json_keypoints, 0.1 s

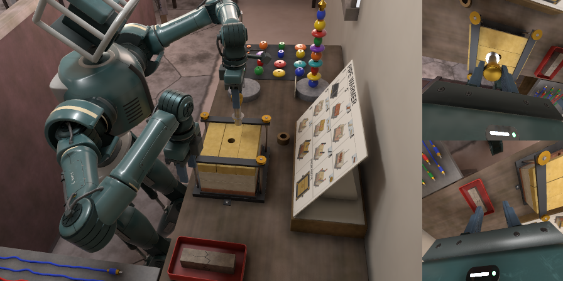R 331 -239 253, 0 0 -100, 16 99 0, 43. L 418 38 273, 1 0 -100, 0 -100 0, 35. Base. Camera 572 -861 955, -20 71 -68, 98 19 -9
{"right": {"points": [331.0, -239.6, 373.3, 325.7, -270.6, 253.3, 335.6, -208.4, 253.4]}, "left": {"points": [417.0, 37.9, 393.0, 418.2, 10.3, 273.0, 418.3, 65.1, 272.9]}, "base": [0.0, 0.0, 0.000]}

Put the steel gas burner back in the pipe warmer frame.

{"right": {"points": [331.0, -239.5, 373.4, 325.6, -270.6, 253.5, 335.6, -208.4, 253.4]}, "left": {"points": [395.3, 15.2, 394.0, 396.2, -6.3, 274.1, 396.4, 35.6, 273.9]}, "base": [-0.1, 0.1, 0.000]}
